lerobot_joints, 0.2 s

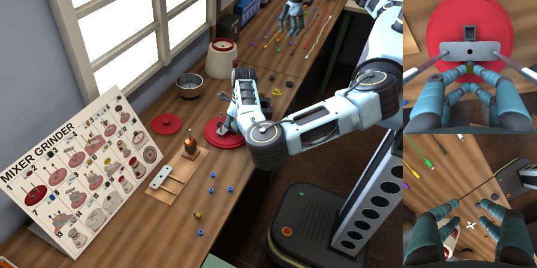R joints 68 75 -57 110 -91 103 68, 430 -355 201, 0 0 -100, -83 56 0, 36, tips 19 -26 131, 19 26 131, -19 26 131, -19 -26 131. L joints 64 50 -78 112 -109 88 -40, 424 174 53, 0 0 -100, -18 -98 0, 7, tips 18 11 131, 19 -12 131, -19 -6 130, -19 6 130. Torso joints 667. Base. Camera 148 926 815, 35 -62 -70, -87 -49 0
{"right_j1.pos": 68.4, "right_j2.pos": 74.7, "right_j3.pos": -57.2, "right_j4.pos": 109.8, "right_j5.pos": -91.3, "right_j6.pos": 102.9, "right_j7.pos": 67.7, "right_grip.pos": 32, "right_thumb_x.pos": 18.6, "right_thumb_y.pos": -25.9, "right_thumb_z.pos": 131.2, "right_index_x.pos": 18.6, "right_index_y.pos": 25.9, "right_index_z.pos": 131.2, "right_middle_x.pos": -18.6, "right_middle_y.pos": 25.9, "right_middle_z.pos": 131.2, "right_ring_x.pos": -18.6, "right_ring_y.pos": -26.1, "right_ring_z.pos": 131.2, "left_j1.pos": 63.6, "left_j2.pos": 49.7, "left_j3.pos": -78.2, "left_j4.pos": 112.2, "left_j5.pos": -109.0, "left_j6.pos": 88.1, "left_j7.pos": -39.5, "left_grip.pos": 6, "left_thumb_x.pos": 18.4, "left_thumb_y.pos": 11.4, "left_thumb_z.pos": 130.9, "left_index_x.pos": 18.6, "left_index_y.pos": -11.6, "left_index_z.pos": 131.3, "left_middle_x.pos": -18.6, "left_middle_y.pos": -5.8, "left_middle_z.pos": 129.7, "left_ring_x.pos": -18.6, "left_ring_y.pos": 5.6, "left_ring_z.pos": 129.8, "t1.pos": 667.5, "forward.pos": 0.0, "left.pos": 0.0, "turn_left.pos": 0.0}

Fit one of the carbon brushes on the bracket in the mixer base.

{"right_j1.pos": 68.4, "right_j2.pos": 74.7, "right_j3.pos": -57.2, "right_j4.pos": 109.8, "right_j5.pos": -91.3, "right_j6.pos": 102.9, "right_j7.pos": 67.7, "right_grip.pos": 32, "right_thumb_x.pos": 18.6, "right_thumb_y.pos": -26.1, "right_thumb_z.pos": 131.2, "right_index_x.pos": 18.6, "right_index_y.pos": 26.0, "right_index_z.pos": 131.4, "right_middle_x.pos": -18.6, "right_middle_y.pos": 26.0, "right_middle_z.pos": 131.4, "right_ring_x.pos": -18.6, "right_ring_y.pos": -26.2, "right_ring_z.pos": 131.4, "left_j1.pos": 63.6, "left_j2.pos": 49.7, "left_j3.pos": -78.2, "left_j4.pos": 112.2, "left_j5.pos": -109.0, "left_j6.pos": 88.1, "left_j7.pos": -39.5, "left_grip.pos": 0, "left_thumb_x.pos": 18.4, "left_thumb_y.pos": 5.4, "left_thumb_z.pos": 128.9, "left_index_x.pos": 18.6, "left_index_y.pos": 0.4, "left_index_z.pos": 126.2, "left_middle_x.pos": -18.6, "left_middle_y.pos": 2.2, "left_middle_z.pos": 126.8, "left_ring_x.pos": -18.6, "left_ring_y.pos": -2.4, "left_ring_z.pos": 126.8, "t1.pos": 667.5, "forward.pos": 0.2, "left.pos": 0.2, "turn_left.pos": 0.0}
